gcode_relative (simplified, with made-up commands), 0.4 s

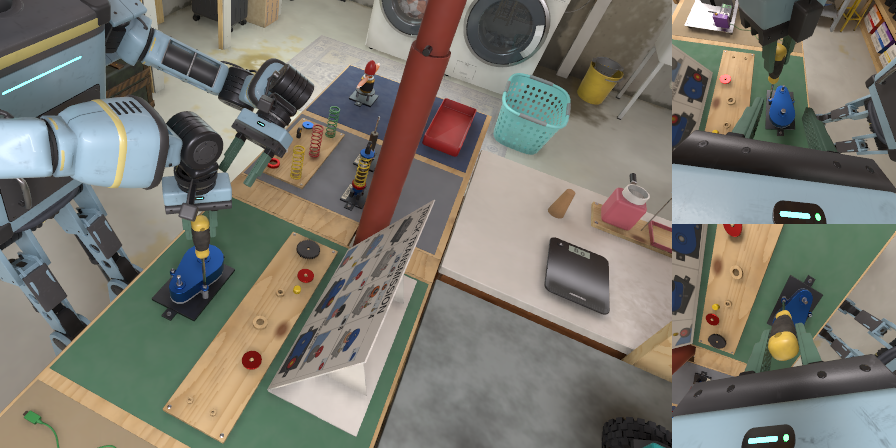R 471 -43 222, 1 0 -100, -76 -65 0, 32. L 468 89 270, -13 -78 -61, -99 16 -1, 55. Base. Camera 841 -521 884, -17 68 -71, 91 39 16

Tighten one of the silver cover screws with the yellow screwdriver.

T1 G91 G1 X-0.1 Y-0.6 Z0.5 A-0.4 B0.4 C46.0 S0.3
